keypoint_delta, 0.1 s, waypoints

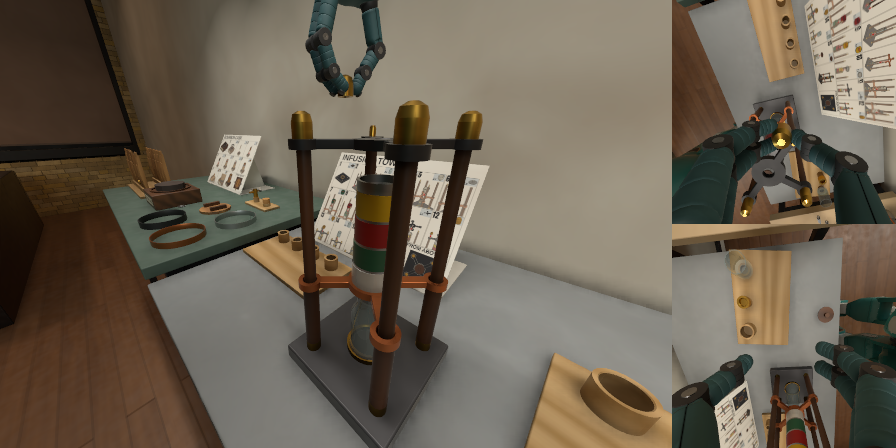R 271 11 52, 1 100 0, -71 1 -70, 68, tips 0 -43 145, 12 42 147, -12 42 146. L 16 -60 361, -1 100 1, 88 0 48, 12, tips 0 15 145, 12 -15 147, -12 -14 146. Base. Head 43 23. Camera 1075, 0 39 92, 100 0 0

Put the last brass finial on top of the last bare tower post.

R499499502504501501498500494t500499500i500500500m500500500 L521499484491501493511501507t500491496i500508497m500506498 B500500500
